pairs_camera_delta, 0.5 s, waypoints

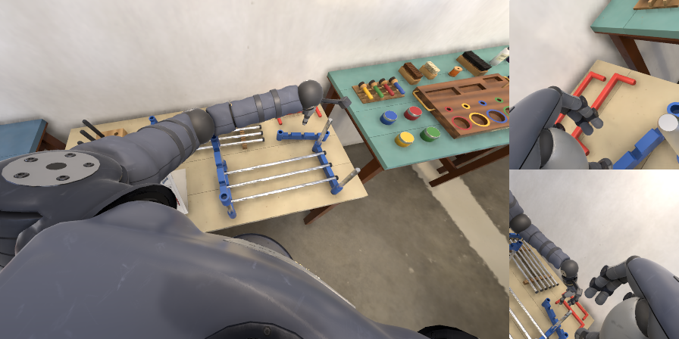R 384 -12 188, -27 12 96, -58 -81 -7, 36, tips 15 21 124, 24 72 126, 6 72 125, -10 40 66, -21 39 60. L 197 -203 708, 6 44 90, -25 88 -41, 36, tips 14 -21 124, 23 -72 125, 6 -72 126, -10 -40 66, -21 -39 59. Base. Head 25 63. Camera 683, 0 -45 -89

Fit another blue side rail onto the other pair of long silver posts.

R: position x=+0 y=+0 z=+0 rotation rx=+0.0 ry=-0.1 rz=+0.0 grip=-1 thumb thumb_x=+0 thumb_y=+0 thumb_z=+0 index index_x=+0 index_y=+0 index_z=+0 middle middle_x=-1 middle_y=+0 middle_z=+0 ring ring_x=+0 ring_y=+0 ring_z=+0 little little_x=+1 little_y=+0 little_z=-1 | L: position x=+15 y=+38 z=+81 rotation rx=-1.6 ry=-8.8 rz=-10.3 thumb thumb_x=+0 thumb_y=+0 thumb_z=+0 index index_x=+0 index_y=+0 index_z=+0 middle middle_x=+0 middle_y=+1 middle_z=+0 ring ring_x=+0 ring_y=+0 ring_z=+0 little little_x=+0 little_y=+0 little_z=+0 | base forward=+0 left=+0 turn_left=+0.0
